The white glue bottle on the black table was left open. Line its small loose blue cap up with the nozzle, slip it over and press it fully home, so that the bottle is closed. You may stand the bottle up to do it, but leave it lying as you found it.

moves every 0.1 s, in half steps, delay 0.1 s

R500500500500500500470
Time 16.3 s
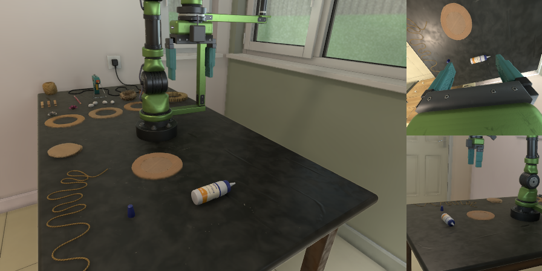C525 R492533408500600500589500545094e456475477

R502504499501496502500
R505510496502492504500
R511526491503478512500
R519544485505462522500
R525558478508448527500
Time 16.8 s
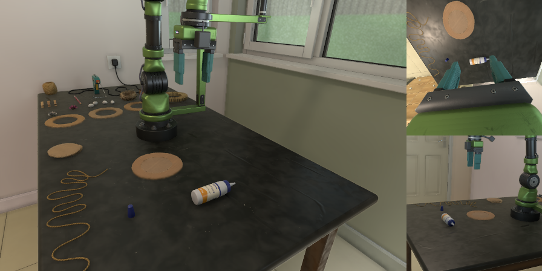C525 R494539406491600502581506559064e459476472

R528566474509440531500
R531570471508438533500
R533572470508438533500
R532572468508436533500
R534572467509436535500
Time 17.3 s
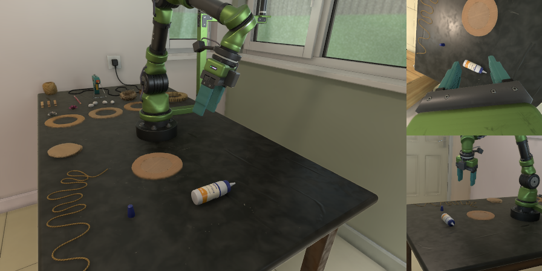C525 R501555400464593498538517591064e470481458

R535572467508436533500
R537572464508436533500
R536576462508438533500
R537580464510438533500
R533580470509446529500
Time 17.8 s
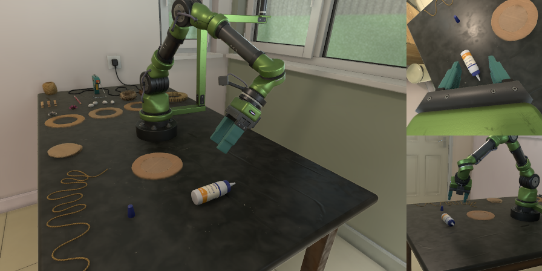C525 R511576390443579477475510596064e487494447

R525580478505456522500
R515564485504470514500
R506540493501486506500
R502518499501496502500
hold
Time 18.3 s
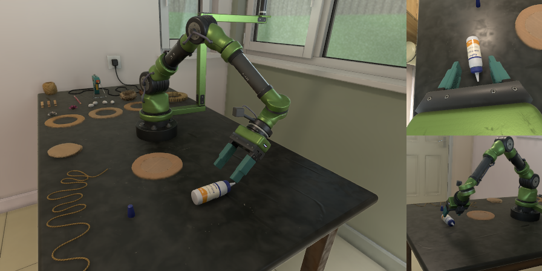C525 R515592386440571463447500585064e498505442

R500500500
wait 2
R497502499
R494508496
R482522488
R469538479
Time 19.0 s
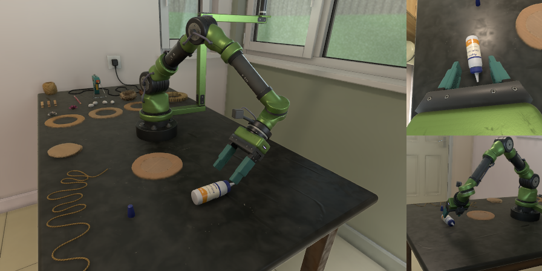C525 R515593385440571463447500585064e498505442

R463544477
R464542479
R473532484
R484518489
R494506496
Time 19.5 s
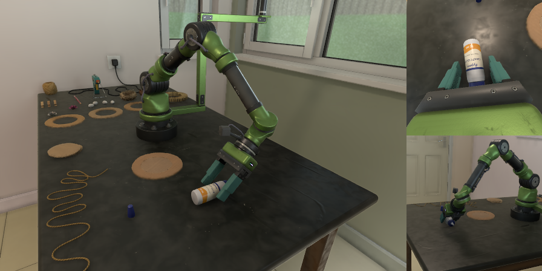C525 R506603380440571463448500585064e496509437

R497502499
hold
R500500500500500500471
hold
R499500498
hold
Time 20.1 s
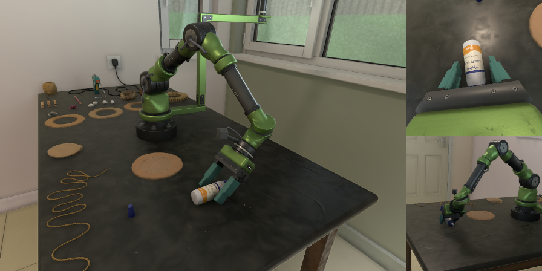C525 R506604380440571463448500585064e496509436

hold
hold
hold
hold
R500492500501500497495
R500484500505500491500
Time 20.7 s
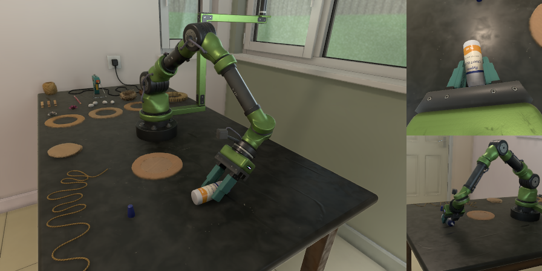C525 R505604379440571463448500585039e496509436

R501476502514500476500
R503472501521500464500
R502472499527500457500
R501474502530500454500
R501478502531500451500
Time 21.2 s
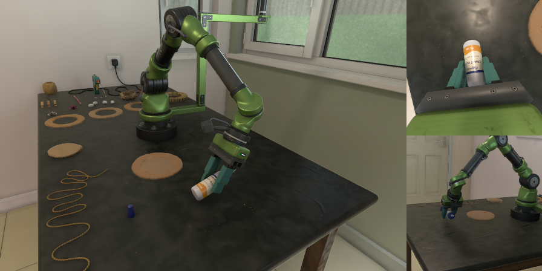C525 R506597379463590477447500585039e483500435

R503482501531500451500e411486478
R503486501529500452500
R503490501531500451500
R503492501531500451500
R503494501531500451500
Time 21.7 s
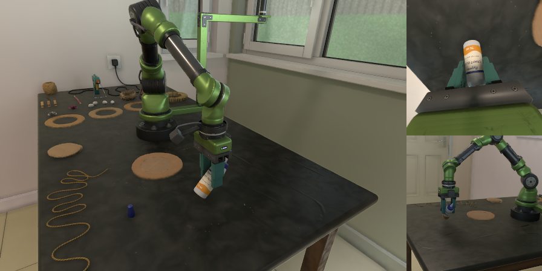C525 R506593380511599508447500585039e456498428

R503498501530500449500
R501502502531500451500
R501506502530500454500
R501508502527500457500
R500512500520500467500
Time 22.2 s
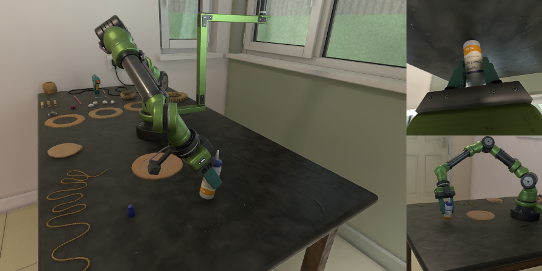C525 R507593380549582531447499585039e441509420

R500516500512500477500
R500516500508500488500
R500514500
R500512500500500500500
hold
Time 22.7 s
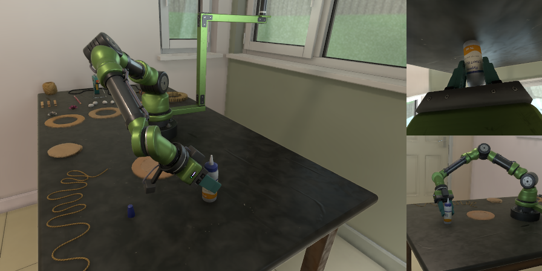C525 R507595380561570538447500585039e434519416

hold
R500500500500500500500
hold
hold
hold
hold
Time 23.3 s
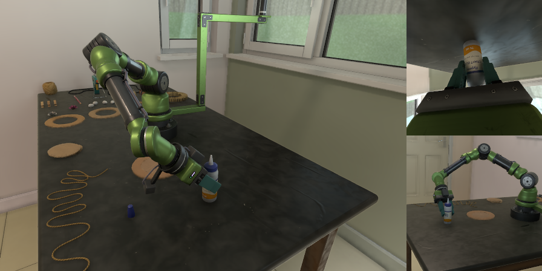C525 R507595380561570538447500585039e433520416

R500500500500500500514
hold
hold
hold
hold
hold
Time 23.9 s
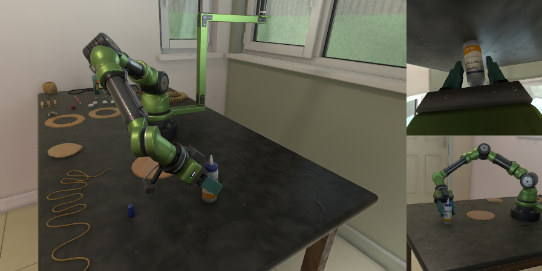C525 R507595380561570538447500585053e433520416

R499500498501500502511
R494498496499500503500
R485490491497500503500
R466464482494500507500
R448444471492500512500
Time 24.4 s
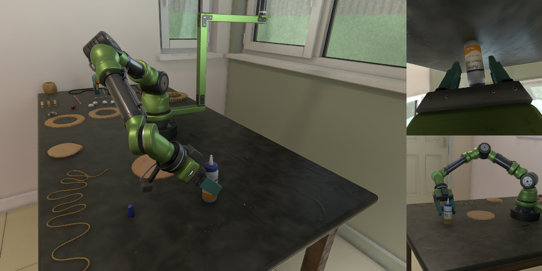C525 R505594379559571537447500585064e434519416

R426442463487500521500
R408458460481500530500
R396486463475500542500
R393512467472500550500
R392526469468500551500
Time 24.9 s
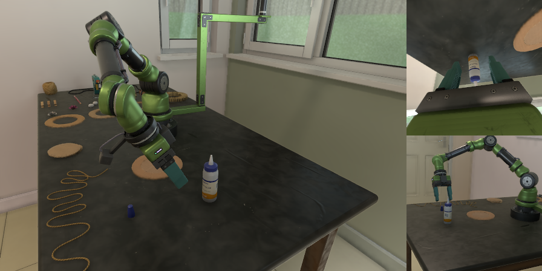C525 R482584369537590523448500585064e434507424

R394532468469500549500
R413534473475500542500
R436534480481498530500
R465530491490498517500
R488522497496500506500
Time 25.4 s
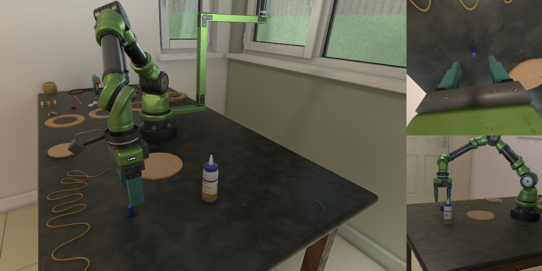C525 R458593362501600501447500585064e438500428

R500512500
R500504500
hold
hold
R500508500500500500480
R499520498
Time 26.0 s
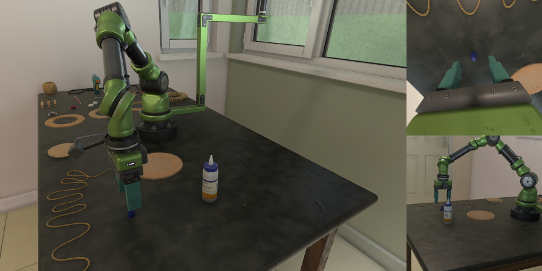C525 R458595362500600500447500585064e438500428

R499538498
R499550498
R499542498
R499524498
R500510500
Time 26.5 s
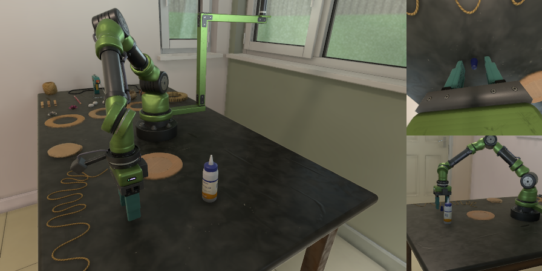C525 R458604362500600500447500585044e438505424

hold
R500500500
R500498500500500500465
R500500500
hold
hold
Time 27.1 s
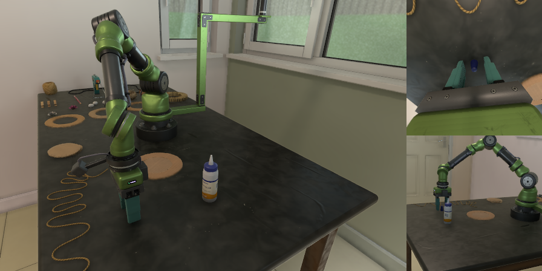C525 R458605362500600500447500585044e438505424

hold
hold
hold
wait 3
R502490499
R505476502
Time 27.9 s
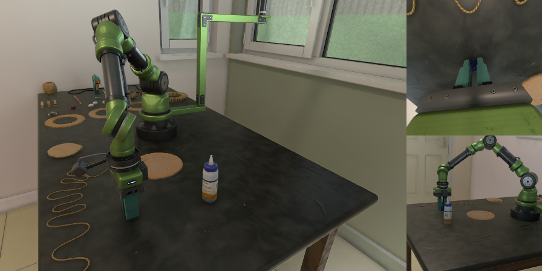C525 R458605362500600500447500585017e438505424

R518452507
R534430513
R552418518
R563416524
R571420527
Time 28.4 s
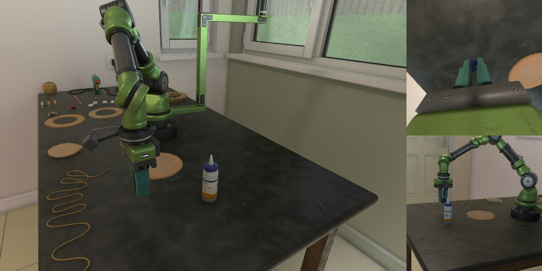C525 R469587366500600500447501585017e443496432

R574424528
R578428529
R581432530e529484520
R586442532e530488513
R589454533
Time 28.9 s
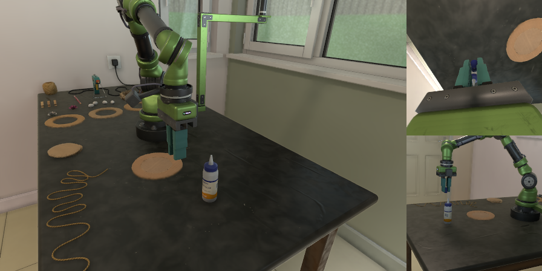C525 R488569373500600500447500585017e450490438

R585474532
R571494527
R546508515
R520514504
R504512500
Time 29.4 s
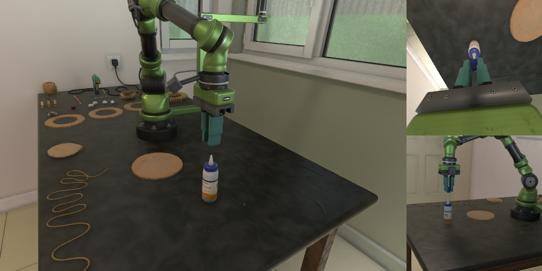C525 R505566379500600500447500585017e458490439

hold
hold
R498500501
hold
R500500500
R500508500
